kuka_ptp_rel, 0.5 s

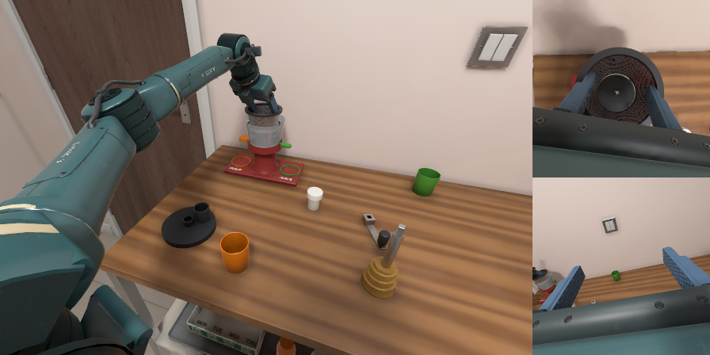R joints 28 95 31 139 -101 59 51, 368 -262 478, 97 24 -7, 24 -97 1, 110. L joints 95 46 -78 47 -99 69 1, 688 460 213, 57 1 -82, 1 -100 -1, 70. Torso joints 374. Base. Head 34 34. Camera 102 50 460, 68 47 -56, 57 -82 0

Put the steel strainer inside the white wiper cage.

R: PTP_REL {A1 0.00, A2 0.06, A3 0.01, A4 0.00, A5 0.01, A6 -0.03, A7 0.04}
L: PTP_REL {A1 -3.49, A2 1.42, A3 -0.22, A4 2.50, A5 -0.18, A6 -3.29, A7 1.26}
L: GRIP(75.7)
